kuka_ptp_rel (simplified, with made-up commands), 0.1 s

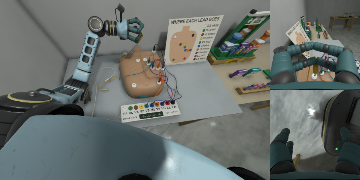R joints -43 7 0 59 -163 19 75, -51 -290 429, -5 0 -100, -5 100 0, 112, tips 19 -66 131, 19 66 131, -19 66 131, -19 -66 131. L joints 29 26 -3 97 95 -68 41, 570 135 1093, 41 -91 -10, -91 -41 0, 0, tips 19 2 108, 19 -7 111, -19 -4 106, -19 9 106. Torso joints 677. Base. Head 20 62. Camera 112 22 1358, 44 16 -88, 33 -94 0

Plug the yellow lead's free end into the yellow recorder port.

L: PTP_REL {A1 -0.44, A2 -1.42, A3 -0.81, A4 -2.38, A5 -0.06, A6 0.55, A7 -3.08}
L: GRIP(0.1)
